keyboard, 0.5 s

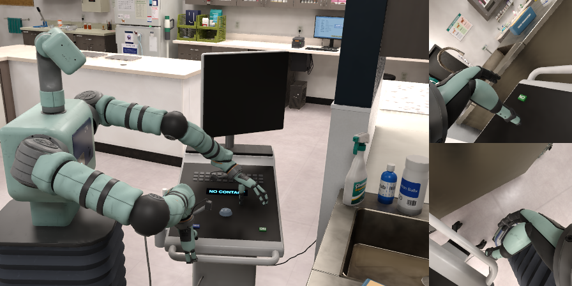R -44 768 1162, 21 73 65, -4 67 -74, 53, tips 12 6 104, 18 73 106, 4 72 105. L 155 734 1407, 26 95 -17, -79 31 53, 81, tips 13 11 103, 18 -89 104, 3 -89 105. Camera 1760, 1 34 94, 100 -2 0

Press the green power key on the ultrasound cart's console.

esc
